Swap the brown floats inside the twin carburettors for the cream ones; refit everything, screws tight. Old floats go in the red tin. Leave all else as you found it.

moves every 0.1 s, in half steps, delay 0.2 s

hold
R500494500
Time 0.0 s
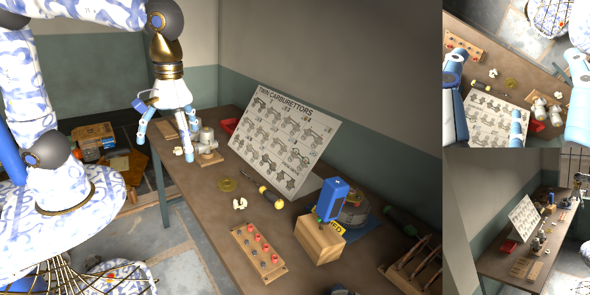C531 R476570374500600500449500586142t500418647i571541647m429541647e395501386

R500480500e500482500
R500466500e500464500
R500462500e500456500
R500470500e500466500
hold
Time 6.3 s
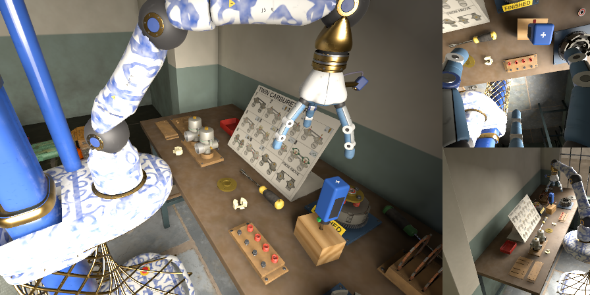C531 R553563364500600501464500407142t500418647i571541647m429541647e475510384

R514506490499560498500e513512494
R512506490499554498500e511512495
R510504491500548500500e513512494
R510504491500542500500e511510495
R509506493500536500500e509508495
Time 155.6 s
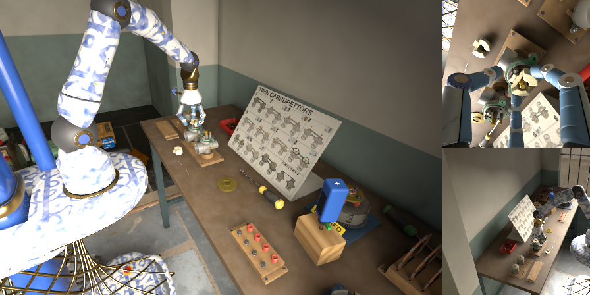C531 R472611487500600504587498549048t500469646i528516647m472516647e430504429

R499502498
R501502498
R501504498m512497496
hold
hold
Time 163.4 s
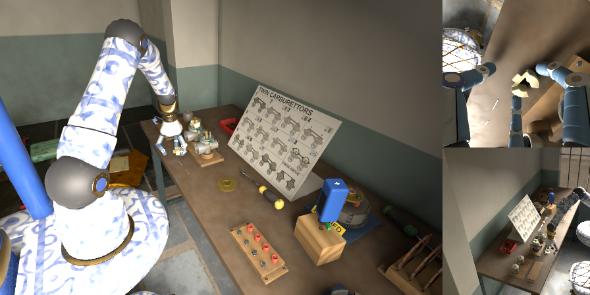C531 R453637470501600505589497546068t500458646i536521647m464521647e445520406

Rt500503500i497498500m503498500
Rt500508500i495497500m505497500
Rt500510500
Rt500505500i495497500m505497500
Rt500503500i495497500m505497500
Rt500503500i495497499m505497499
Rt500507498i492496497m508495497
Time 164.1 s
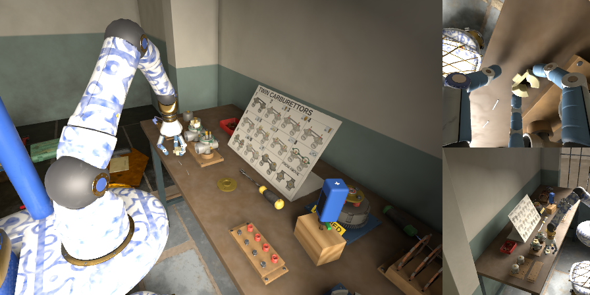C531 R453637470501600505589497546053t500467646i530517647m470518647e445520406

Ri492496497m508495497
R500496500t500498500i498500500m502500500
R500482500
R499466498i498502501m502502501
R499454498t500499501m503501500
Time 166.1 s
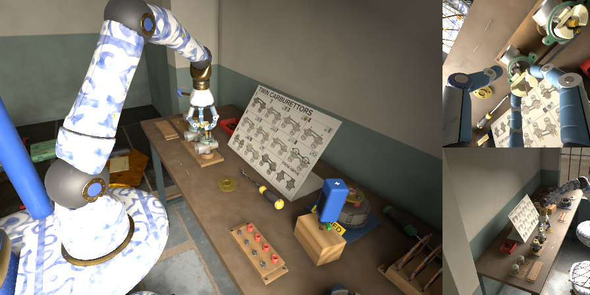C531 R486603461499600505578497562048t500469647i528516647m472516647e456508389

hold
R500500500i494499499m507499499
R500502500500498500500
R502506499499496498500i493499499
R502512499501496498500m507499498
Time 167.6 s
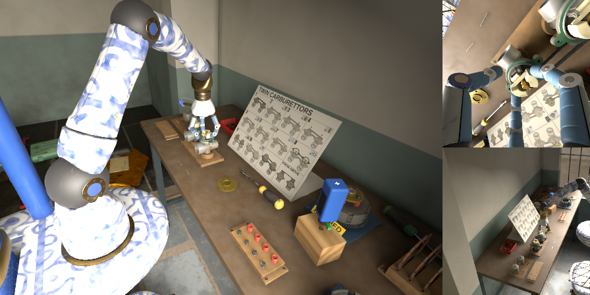C531 R487611461501600506577496564048t500469647i528516647m472516646e457510391

R499500502
hold
R499502498i492500498m510498498
R501504498
R501504498
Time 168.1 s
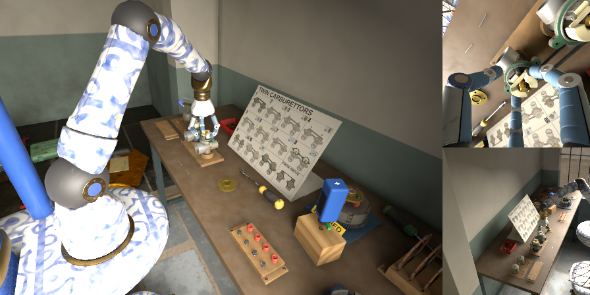C531 R486611461501600506577496564048t500469647i527515646m471517647e457510391

R501504498i492500498m510498498
Rm510498498
Rm510498498
Ri491500498
Rm510498498
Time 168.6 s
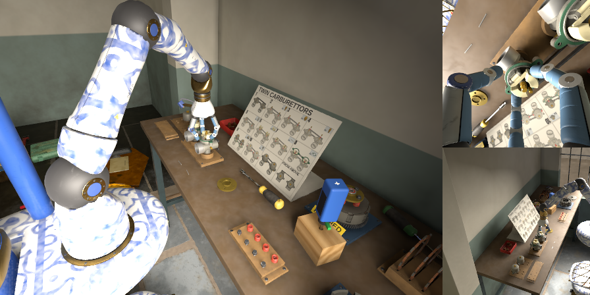C531 R486612461501600506577495564048t500469647i528516647m472516647e457510391

Rt500497500i493501498m507500498
Rt500491500i499505499m502503499
Rt500490500i502507499m498505499
Ri503506499m497505499
Ri504505500m496505500
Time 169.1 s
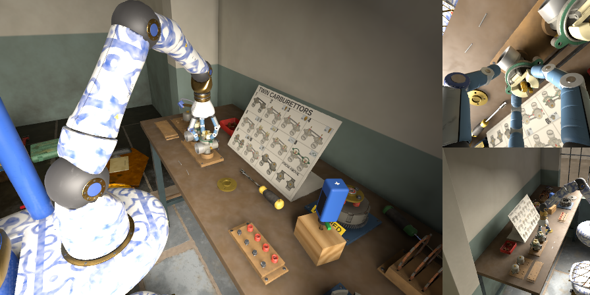C531 R486612461501600506577496564056t500461647i530519646m471518646e457510391

Ri505502500m495502500
Ri505499501m495500501
Rm496499501
R500498500
R500486500
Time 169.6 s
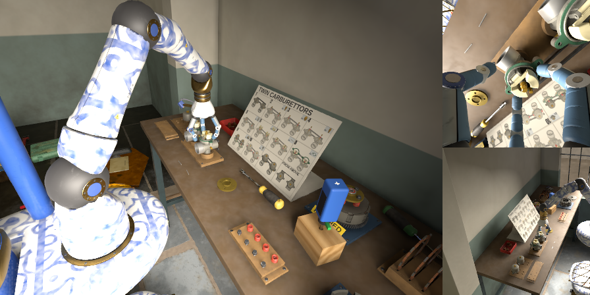C531 R487612461501600506577496564067t500458647i536522646m465521647e457511391

R500474500i500499500
R500464500
R499460498
R500464500
R500474500
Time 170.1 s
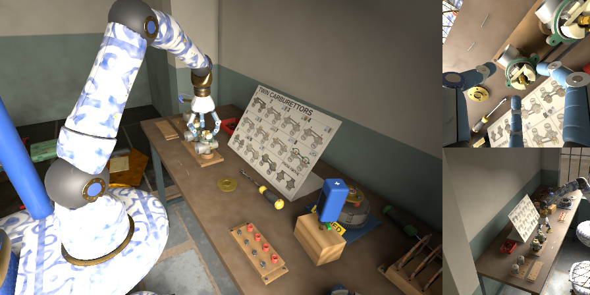C531 R487605461501600506577495564068t500458647i537521647m464521647e456508389

R500488500
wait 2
Rm499500500
Rt500494502i505503502m494503502
Rt500481503i516509503m483510503
Rt500469501i527516501m473516501
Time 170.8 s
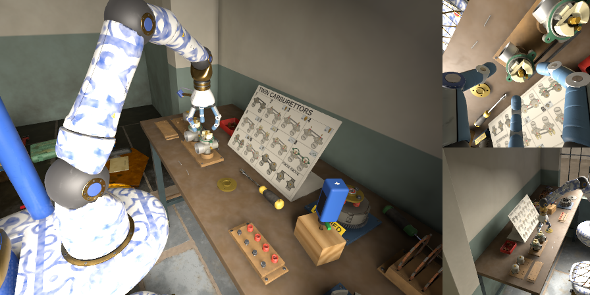C531 R487602461501600506577496564070t500457647i537522647m463521647e455508388

Rt500471499i528516498m472516498
Rt500477497i520511497
Rt500489497
Rm497502499
hold
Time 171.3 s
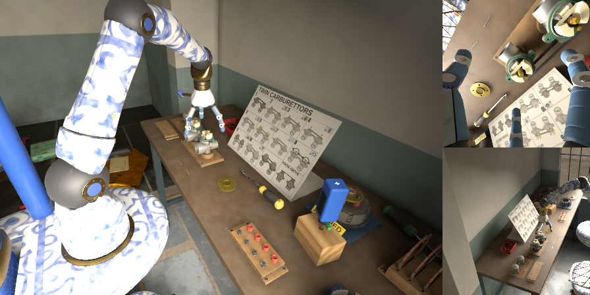C531 R487602461501600506577496564142t500418647i570540647m430540647e455508388

R498500499t500506500i497499500m501499499
R490508494500508500500t500514501i492496500m507496500
R478518489498518501500i490495500m509495500
R464530483497530503500t500509500i491495500m509495500
R452540478497540503500t500505499i491495499m509495499
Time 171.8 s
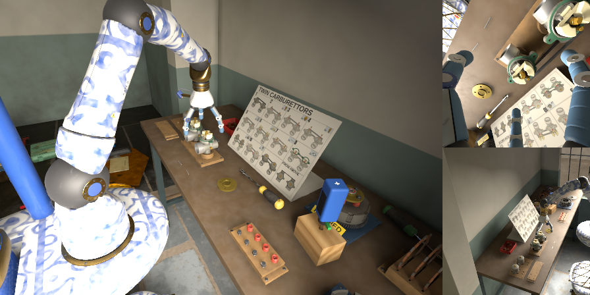C531 R484604460501600505581496559129t500430647i564537647m436537647e454507388

R446548471497548503500t500504499i491495499m509495499
R441552469496552501500t500504500i491495500m509495500
R442552471494554502500t500506500i490494500m510494500
R447552475497550503500t500507500i489494500m511494500
R462552482499536502500t500508500i490494500m510494500
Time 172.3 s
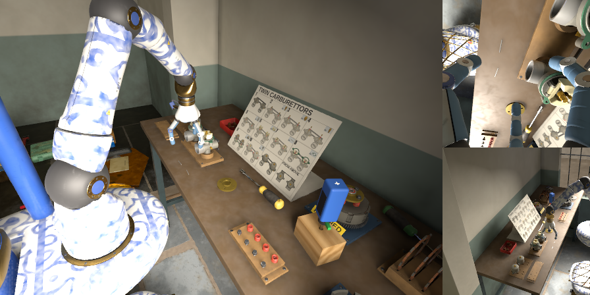C531 R470617452501600501598499518102t500438647i550529647m450529647e447506389

R476552488498520501500t500508500i490494497m510494497
R488554495498508501500t500508500i490494493m510494493
R495554497t500508500i490494489m510494489
R498546499t500509499i489494489m511494489
R500534500t500511494i490494493m510494493
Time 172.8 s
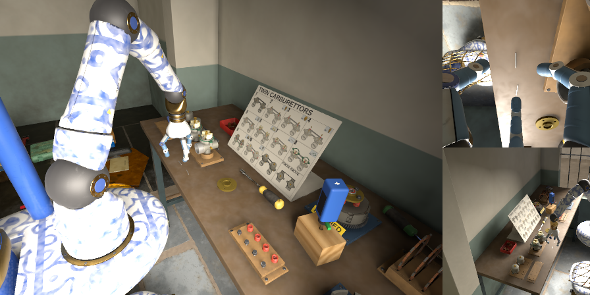C531 R463632449500600500600500499067t500451647i533519640m467519640e446510395

R500518500t500512490i491494497m510495497
Rt500512488i492495499m508495499
R500498500t500511491i490494499m510494499
Rt500508496i495497500m505497500
Rt500506499i495498500m505497500
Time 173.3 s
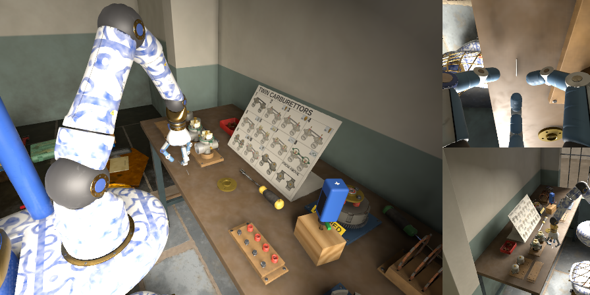C531 R463636449500600500600500499033t500469634i519511633m481511633e447512398

Rt500505500
Rt500505500i498499500
Rt500507500
Rt500506500
Rt500505500
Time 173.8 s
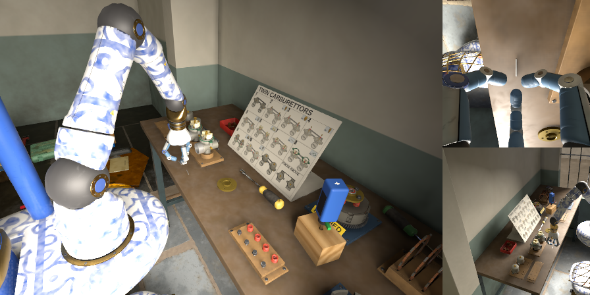C531 R463636449500600500600500499020t500479633i514508633m486508633e447512398

Rt500501499i497498498m503498498
Rt500502500i500500499m500500499
Rt500501500i501500500m499500500
R500502500i501501501
R500510500
R500518500
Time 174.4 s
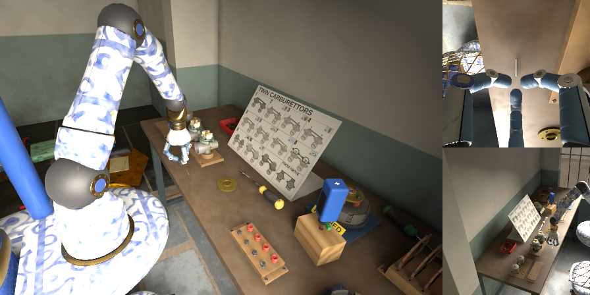C531 R463637449500600500600500499016t500484633i514508632m486507632e447512398

R500518500
R499516498
R499516498
R500514500
hold
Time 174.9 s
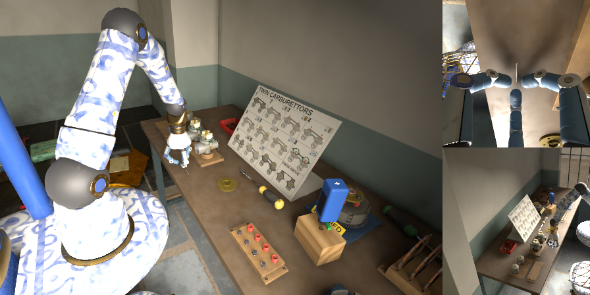C531 R463641449500600500600500499016t500484633i514508633m486507632e448514400

hold
R500502500500502500500
R500504500
Rm500501500
Ri501500500
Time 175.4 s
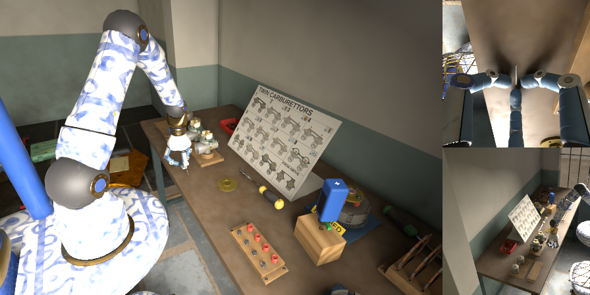C531 R463642449500600500600500499016t500484632i513508632m486508632e448515401

hold
Rm500501501
Rt500502501i499498501m502500501
Rt500504501i497498501m504498501
Ri496498501
Rt500504500i496498500m504498500
Rt500504500i496498500m504498500
Rt500504500i496498500m504498500
Rt500504500i496498500m504498500
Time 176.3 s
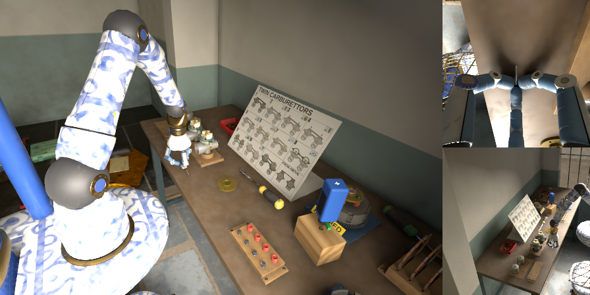C531 R463642449500600500600500499006t500489632i510506632m491506632e448515401

Rt500504500i496498500m504498500
Rt500500499i499500500m500499500
Rt500503497i496497496m504497496
hold
R499494498506500498500t500504498i495497497m505497497
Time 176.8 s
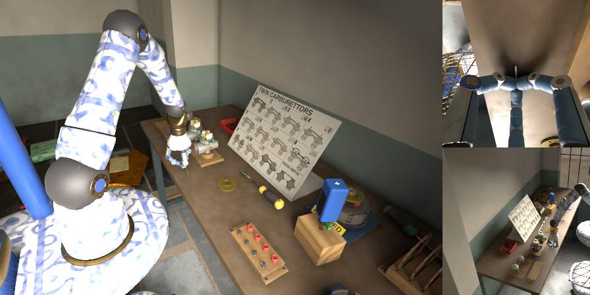C531 R463642449500600500600500499000t500492632i507504633m493504633e448515401

R499482498512500497500
R499464498519502495500
R500450500527504492500
R501436510539504489500
R501426525547504489500
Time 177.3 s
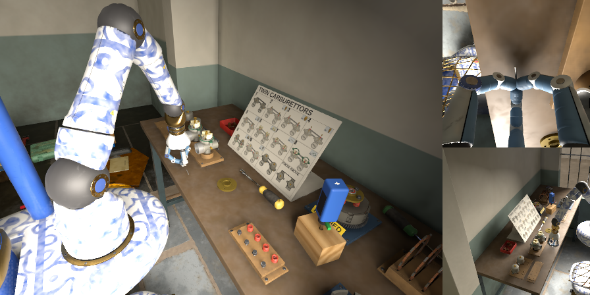C531 R463637449503599511600497497000t500492633i507504633m493504633e445508393

R502420537551504488500
R502420545554504487500
R504422551556504486500
R504426551555504489500
R507440546551504488500
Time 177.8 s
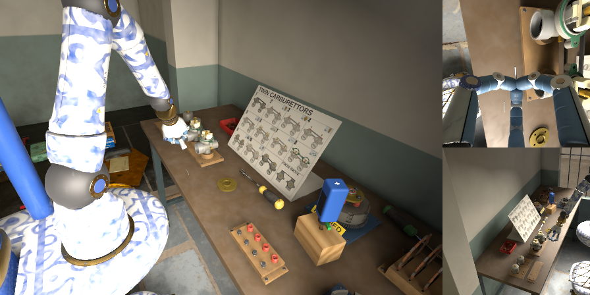C531 R464616459515583554599489490000t500492633i507504633m493504633e441499376

R509460539541506484500
R509480531512512476500
R508496521485518469500
R504508515471522464500
R506516515469524463500e414526555
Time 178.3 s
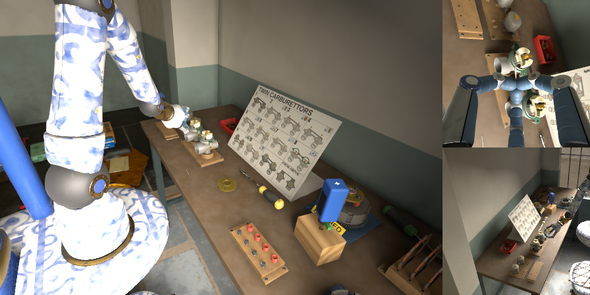C531 R467603471532560573595476478000t500492633i507504633m493504633e436499379

R507522517469524463500
R508524514468524461500
R511526511471524462500
R511524509474520466500
R513522509483514476500
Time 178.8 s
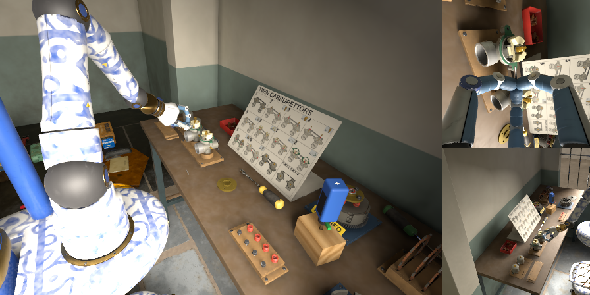C531 R471608473567559545573438472000t500492633i507504633m493504633e417509395

R517524510492506488500
R522524511497502497500
R522520511
R514514506
hold
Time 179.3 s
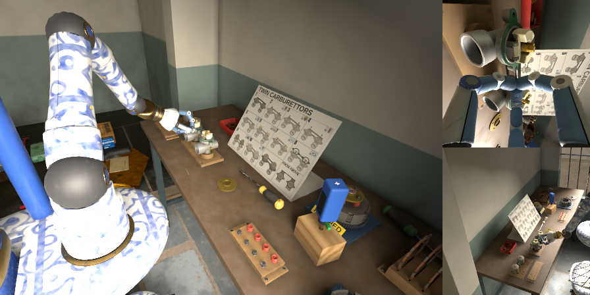C531 R476614475579553531561425474000t500492633i507504633m493504633e415518405

R502500499
hold
hold
R500498500502500501500
R499496498505502503500
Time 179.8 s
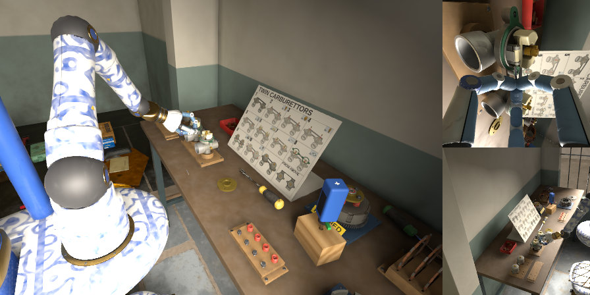C531 R478615476579553532561425474000t500492633i507504633m493504633e415518405

R500496500
hold
R499500502502500499500
R499500502
R497498505
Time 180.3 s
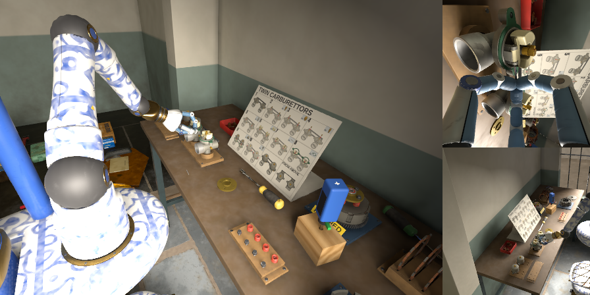C531 R478615476578553533562427471000t500492633i507504633m493504633e415518405

R498498507
R496500507
R494500508
R494500508
R496500507
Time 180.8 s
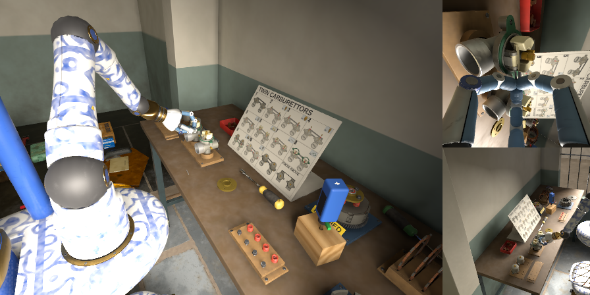C531 R476615478578553533562427471000t500492633i507504633m493504633e415519405

R498500507
R499498504
R499498502
hold
hold
